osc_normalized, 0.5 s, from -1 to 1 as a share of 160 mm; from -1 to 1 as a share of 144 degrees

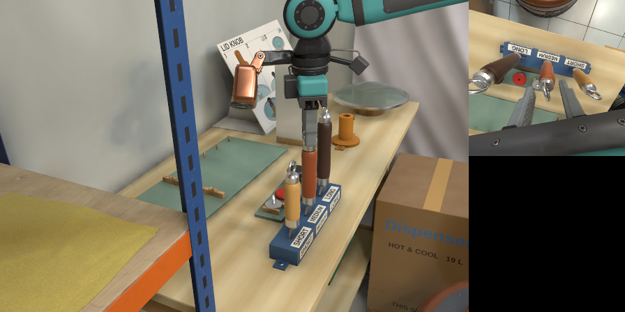R 446 268 204, 0 -1 -100, -69 73 0, 37. Camera -19 897 545, 66 -61 -44, -70 -71 -6

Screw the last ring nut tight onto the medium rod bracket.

[-0.003, 0.000, 0.003, 0.000, -0.002, 0.413, 0.32]
